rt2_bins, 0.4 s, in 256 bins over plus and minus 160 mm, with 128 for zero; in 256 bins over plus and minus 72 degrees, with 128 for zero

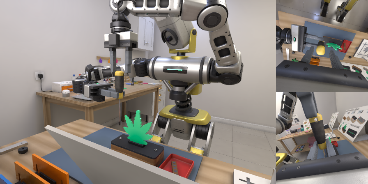R 401 -98 198, -4 100 -5, 100 4 0, 27. L 399 -91 290, 0 1 -100, -4 100 1, 52. Base. Camera 839 275 314, -82 -54 -18, -55 83 3

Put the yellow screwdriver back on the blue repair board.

0 128 120 124 119 117 140 255 117 185 141 127 128 128 134 128 128 128
